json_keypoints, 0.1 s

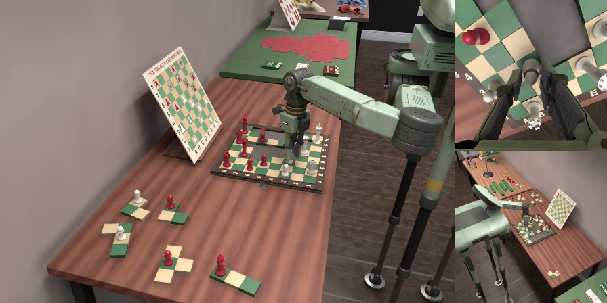R 549 139 59, 0 0 -100, -56 -83 0, 26. Base. Camera 512 1240 731, 19 -83 -53, -97 -22 1
{"arm": {"points": [549.4, 138.8, 178.9, 562.3, 157.9, 58.9, 536.6, 119.6, 58.9]}, "base": [0.0, 0.0, 0.000]}

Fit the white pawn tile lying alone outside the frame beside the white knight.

{"arm": {"points": [549.5, 138.8, 179.4, 562.8, 158.8, 59.4, 536.0, 118.8, 59.5]}}
